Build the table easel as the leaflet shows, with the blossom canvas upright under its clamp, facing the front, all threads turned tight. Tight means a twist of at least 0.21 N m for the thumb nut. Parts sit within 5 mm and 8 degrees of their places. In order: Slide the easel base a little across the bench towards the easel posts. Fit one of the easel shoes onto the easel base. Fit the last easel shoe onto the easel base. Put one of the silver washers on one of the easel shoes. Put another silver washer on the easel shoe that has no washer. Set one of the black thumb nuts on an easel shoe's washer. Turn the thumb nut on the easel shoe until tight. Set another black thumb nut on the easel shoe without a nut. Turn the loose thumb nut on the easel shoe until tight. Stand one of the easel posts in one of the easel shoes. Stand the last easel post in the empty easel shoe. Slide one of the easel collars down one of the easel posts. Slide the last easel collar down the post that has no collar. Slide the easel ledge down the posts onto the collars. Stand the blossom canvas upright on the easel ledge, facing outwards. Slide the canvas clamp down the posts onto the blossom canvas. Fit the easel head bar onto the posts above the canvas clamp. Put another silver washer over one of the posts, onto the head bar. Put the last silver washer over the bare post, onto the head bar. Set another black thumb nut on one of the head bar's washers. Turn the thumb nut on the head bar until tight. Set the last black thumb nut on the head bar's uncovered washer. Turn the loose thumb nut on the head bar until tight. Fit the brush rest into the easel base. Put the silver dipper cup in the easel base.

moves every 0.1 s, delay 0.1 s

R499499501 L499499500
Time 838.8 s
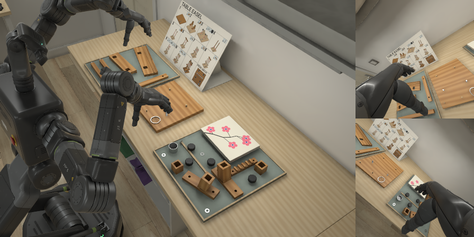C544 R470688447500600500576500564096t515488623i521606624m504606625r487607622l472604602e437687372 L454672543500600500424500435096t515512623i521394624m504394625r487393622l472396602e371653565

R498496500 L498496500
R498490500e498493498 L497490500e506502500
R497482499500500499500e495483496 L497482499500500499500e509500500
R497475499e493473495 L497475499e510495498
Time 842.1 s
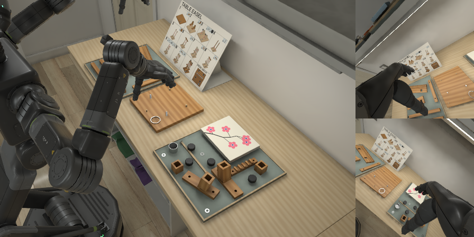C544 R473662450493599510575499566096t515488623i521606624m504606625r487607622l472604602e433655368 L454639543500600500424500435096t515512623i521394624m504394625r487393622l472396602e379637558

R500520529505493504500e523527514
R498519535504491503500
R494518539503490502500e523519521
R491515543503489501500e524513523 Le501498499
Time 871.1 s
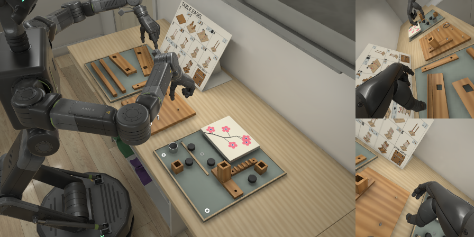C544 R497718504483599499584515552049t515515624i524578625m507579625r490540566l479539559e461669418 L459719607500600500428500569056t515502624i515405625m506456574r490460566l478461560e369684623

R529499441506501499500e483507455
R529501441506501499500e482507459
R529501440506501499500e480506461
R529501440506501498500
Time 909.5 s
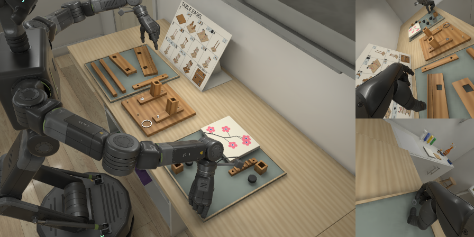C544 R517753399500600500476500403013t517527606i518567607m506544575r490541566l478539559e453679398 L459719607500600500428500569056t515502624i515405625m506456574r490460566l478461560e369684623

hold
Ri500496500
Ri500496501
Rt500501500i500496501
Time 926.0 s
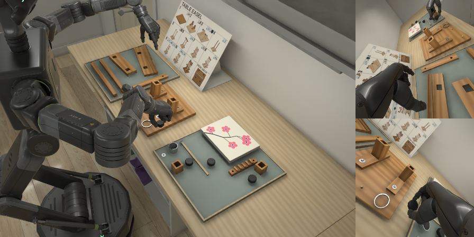C544 R476734485501600499578500562015t515526624i516567625m507545563r490542556l478542551e450663393 L459719607500600500428500569056t515502624i515405625m506456574r490460566l478461560e369684623

R463496550501472500500e517492538
R466497553501473500500
R469498555500475500500
R474499557500478500500
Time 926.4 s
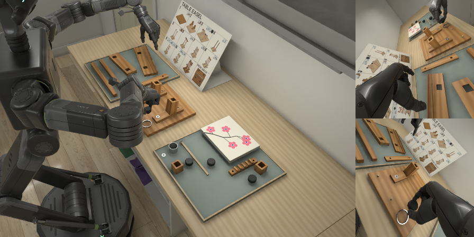C544 R461733507501600500547500588015t515526624i516567625m507545563r490542556l478542551e457660408 L459719607500600500428500569056t515502624i515405625m506456574r490460566l478461560e369684623

R479501557501482500500e512498557
R485503553501486500500
R491504545501490500500
R495506531501493500500
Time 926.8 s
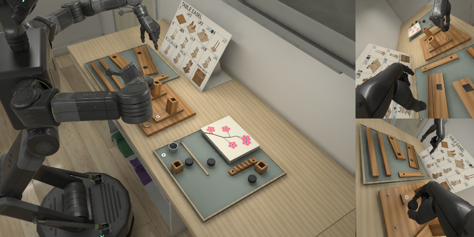C544 R454734528501600499526500597015t515526624i516567625m507545563r490542556l478542551e462659429 L459719608500600500428500569056t515502624i515405625m506456574r490460566l478461560e369684623

R498507518501496500500
R499505507501498500500
R500502502
hold
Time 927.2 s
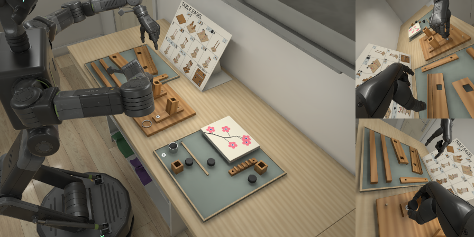C544 R453736535501600500520500598015t515526624i516567625m507545563r490542556l478542551e463662438 L459719607500600500428500569056t515502624i515405625m506456574r490460566l478461560e369684623

hold
hold
R499500498
R500502497
R500505497
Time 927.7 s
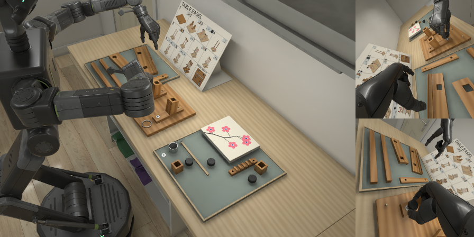C544 R453736535501600500521500598015t515526624i516567625m507545563r490542556l478542551e463662438 L459719607500600500428500569056t515502624i515405625m506456574r490460566l478461560e369684623

R500505497
R499505498
R499503498
R499503499
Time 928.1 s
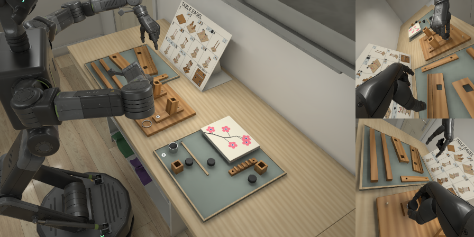C544 R453739535501600500521500598015t515526624i516567625m507545563r490542556l478542551e463664438 L459719607500600500428500569056t515502624i515405625m506456574r490460566l478461560e369684623

R500503499
R500503499
hold
R499499499
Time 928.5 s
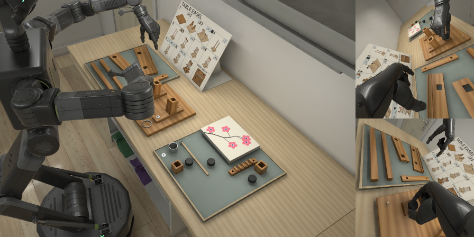C544 R453740535501600500521500598015t515526624i516567625m507545563r490542556l478542551e463665438 L459719607500600500428500569056t515502624i515405625m506456574r490460566l478461560e369684623

hold
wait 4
Rt500504499i500496499m500500501r500500501l500500501
Rt500496500i500504500m500500502r500499502
Rt498496500i502505500m500500503r500499503l500499502
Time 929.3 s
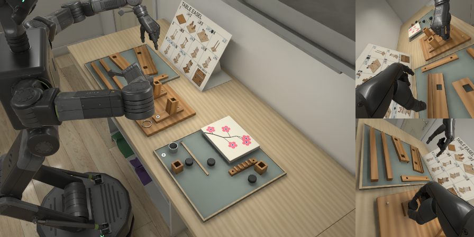C544 R453739535501600500521500598016t515526624i515567625m507545563r490542556l478542551e463664438 L459719607500600500428500569056t515502624i515405625m506456574r490460566l478461560e369684623

R500499498t493498500i508502500m500500503l501499502
Rt486503500i513497500r500500502
Rt484507500i515493500m500500502l501500501
Rt489509500i510492500r500500502l500500501
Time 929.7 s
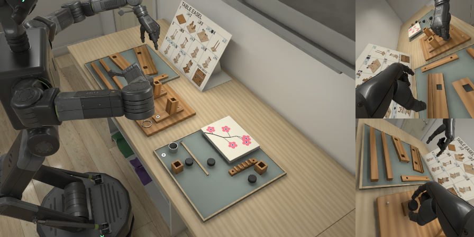C544 R453740535501600500521500598020t508523624i524570625m507545566r490541559l478541553e463665438 L459719607500600500428500569056t515502624i515405625m506456574r490460566l478461560e369684623

Rt498509500i503492499l500500501
Rt505510499i496490498m500500501l500500501
Rt508510499i493490498
Rt509506500i495493499
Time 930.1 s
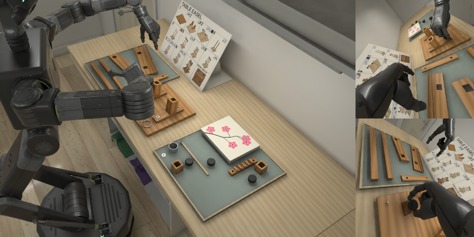C544 R453740535501600500521500598005t499532624i532560625m507545568r490541561l478541555e463664438 L459719607500600500428500569056t515502624i515405625m506456574r490460566l478461560e369684623

Rt509505500i495494498m500500501r500500501l500500501
Rt510505499i494494497
Rt511505499i493495497
R499499499500500499500t512506498i492495497
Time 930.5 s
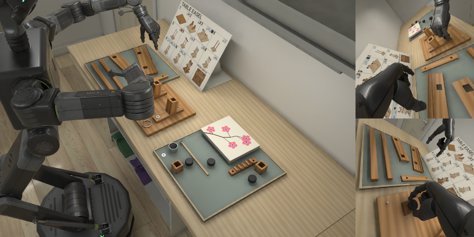C544 R453739535501600500521500598007t501531624i529561625m507545569r490541562l478541556e463664438 L459719607500600500428500569056t515502624i515405625m506456574r490460566l478461560e369684623

Rt513507498i492494497
Rt512508498i492493498
Rt511509498i494491498
Rt509510497
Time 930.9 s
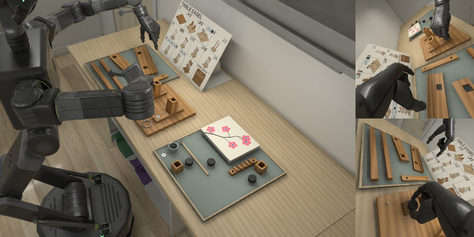C544 R453740535502600500520500598014t510526624i519566625m507545569r490541562l478541556e463665438 L459719607500600500428500569056t515502624i515405625m506456574r490460566l478461560e369684623

Rt504499500i498501500
Rt503496500i499504500
Rt501496500
Rt495497499i504502499
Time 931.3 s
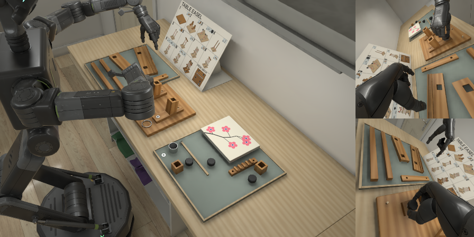C544 R453739535502600500520499598018t516524625i515569626m507545569r490541562l478541556e463665438 L459719607500600500428500569056t515502624i515405625m506456574r490460566l478461560e369684623

Rt487501499i511499499
Rt482506500i516495500
Rt485509500i514492500
Rt494509500i507491500
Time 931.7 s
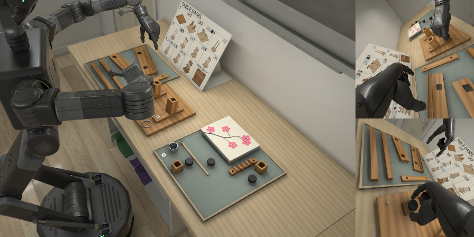C544 R453739535502600500520500598019t504523624i526569625m507545569r490541562l478541556e463664438 L459719607500600500428500569056t515502624i515405625m506456574r490460566l478461560e369684623

Rt503510500i499490499m500500501
Rt508511499i494490498
Rt509507500i494493498
hold
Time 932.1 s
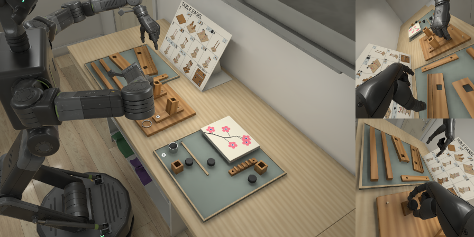C544 R453739535502600500521500598005t499532624i532559625m507545570r490541562l478541556e463664438 L459719607500600500428500569056t515502624i515405625m506456574r490460566l478461560e369684623

Rt510505500i495494498
Rt511505499i494495498
Rt512506498i492495497
Rt512506498i491494497
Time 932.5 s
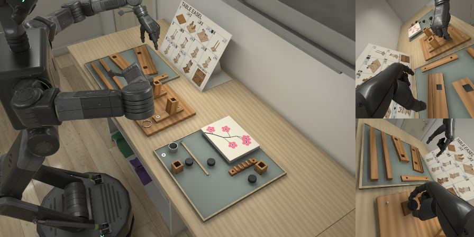C544 R453739535502600500520500598008t502530624i529561626m507545570r490541562l478541556e463664438 L459719607500600500428500569056t515502624i515405625m506456574r490460566l478461560e369684623

Rt513508497i492493497
Rt511509497i493492497
Rt510510497
Rt506500500i497500500
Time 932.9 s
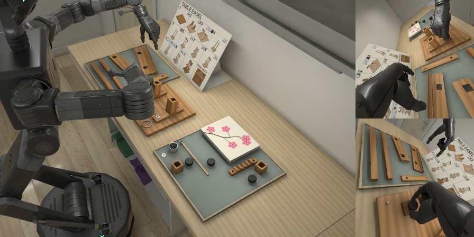C544 R453740535502600500520500598015t512526624i518566625m507545570r490541562l478541556e463665438 L459719607500600500428500569056t515502624i515405625m506456574r490460566l478461560e369684623

Rt503498500i498503500
Rt502496500i499504500
R499499499t498497500i502503500
Rt491499500i509501500
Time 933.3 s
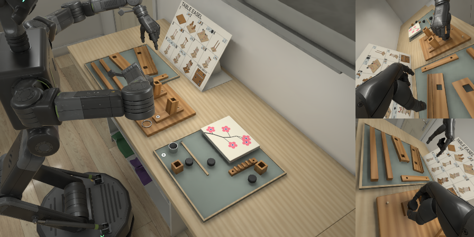C544 R453739535502600500520499598019t517523624i514569625m507545570r490541562l478541556e463665438 L459719607500600500428500569056t515502624i515405625m506456574r490460566l478461560e369684623

Rt484504500i515496500
Rt483508500i516492500
Rt489509500i509491500
Rt499510500i501491499
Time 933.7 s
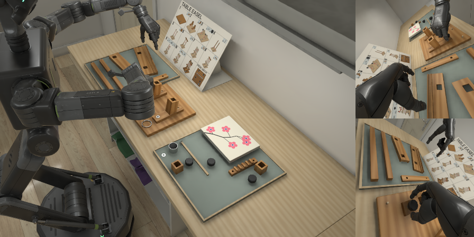C544 R453740535502600500520500598018t504524624i527569626m507545570r490541562l478541556e463665438 L459719607500600500428500569056t515502624i515405625m506456574r490460566l478461560e369684623

Rt506511499i495490498
Rt509510499i494490497
Rt509506500i495494498
Rt509505500i494494498
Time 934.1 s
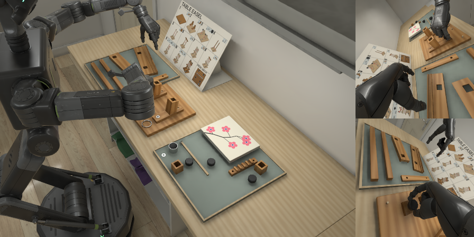C544 R453740535502600500521500598004t499533624i531559625m507545570r490541562l478541556e463665438 L459719607500600500428500569056t515502624i515405625m506456574r490460566l478461560e369684623

Rt510505499i494495498
Rt511505498i493495497
Rt512506498i493495497
Rt512507497i492494497
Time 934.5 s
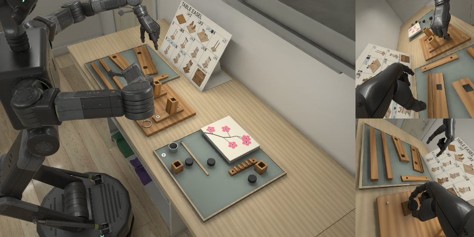C544 R453740535501600500520500598010t503529624i527562626m507545570r490541562l478541556e463665438 L459719607500600500428500569056t515502624i515405625m506456574r490460566l478461560e369684623

Rt512509497i493493497
Rt511510497i494491497
Ri497491498
Rt504499500i498502500
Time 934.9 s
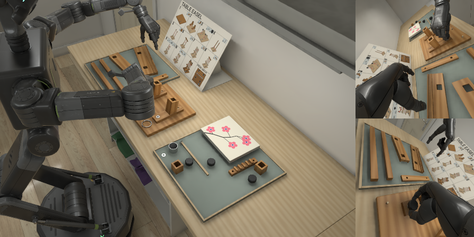C544 R453740535502600500520500598015t513525624i517566625m507545570r490541562l478541556e463665438 L459719607500600500428500569056t515502624i515405625m506456574r490460566l478461560e369684623

Rt502496500i499504500
Rt501496500i500504500
Rt494498500i506502500
Rt486502500i513498500
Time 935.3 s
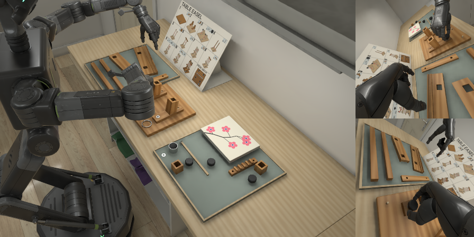C544 R453739535502600500520499598020t517522624i515570625m507545570r490541562l478541556e463665438 L459719607500600500428500569056t515502624i515405625m506456574r490460566l478461560e369684623

Rt482507500i516493500
Rt486509500i512492500
Rt495509499i504492499
Rt504510499i497491498
